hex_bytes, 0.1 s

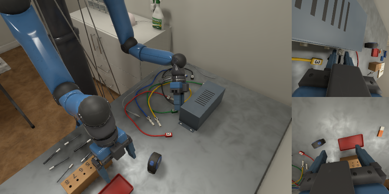R -109 564 262, 14 98 -17, -69 -2 -72, 94. L 127 702 608, -1 73 -68, -55 -57 -60, 26. Base. Camera 1553, -3 71 70, 100 5 0

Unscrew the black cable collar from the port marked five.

8008008008008008000008007FB8049FA7F9902B98800800800
